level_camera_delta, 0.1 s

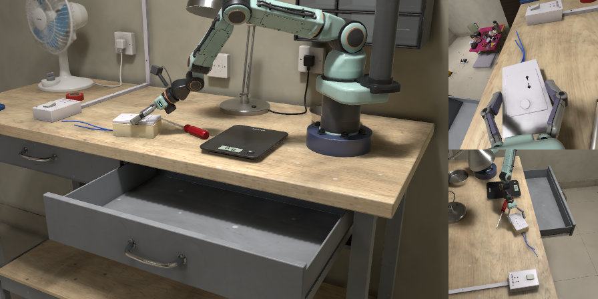R -243 415 1390, -81 56 15, 18 0 98, 73. Camera 617, 0 35 94, 100 0 0

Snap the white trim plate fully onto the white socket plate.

R500497500500500500498
